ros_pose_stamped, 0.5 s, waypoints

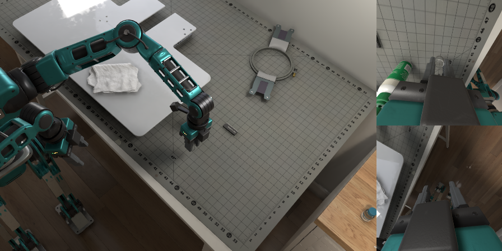R 318 168 209, 20 27 -94, 65 -75 -8, 50. L 470 487 78, 1 -8 -100, -4 -100 8, 23. Camera 869 -33 1214, -34 42 -84, 70 71 7
right_pose: {position: {x: 0.3185, y: 0.1680, z: 0.2094}, orientation: {x: -0.926, y: -0.338, z: -0.140, w: 0.092}}
right_gripper: {position: 0.0501}
left_pose: {position: {x: 0.4704, y: 0.4874, z: 0.0780}, orientation: {x: 0.999, y: -0.020, z: 0.006, w: 0.038}}
left_gripper: {position: 0.0226}

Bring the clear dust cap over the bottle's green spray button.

right_pose: {position: {x: 0.3334, y: 0.1959, z: 0.2030}, orientation: {x: -0.849, y: -0.459, z: -0.225, w: 0.131}}
right_gripper: {position: 0.0451}
left_pose: {position: {x: 0.4231, y: 0.3997, z: 0.1232}, orientation: {x: 0.978, y: -0.061, z: 0.025, w: 0.200}}
left_gripper: {position: 0.0190}
